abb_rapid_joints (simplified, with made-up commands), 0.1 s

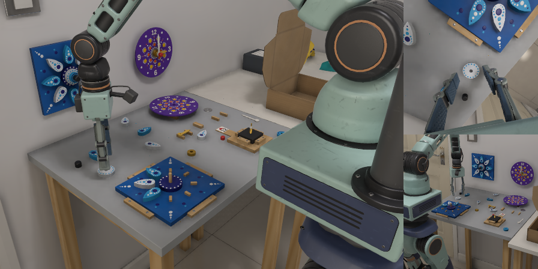R joints -3 58 20 87 -27 40 -17, 562 157 55, -1 -1 -100, -79 61 0, 58. Torso joints 429. Camera -173 578 562, 60 -64 -48, -72 -70 2
MoveAbsJ [-3.4,58.3,19.6,86.7,-26.8,40.2,-17.0], v10, fine, tool0;
g_MoveTo 58.4;
Set_torso [428.7];

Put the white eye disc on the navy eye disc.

MoveAbsJ [-3.6,58.8,19.3,86.5,-27.1,39.4,-16.8], v50, fine, tool0;
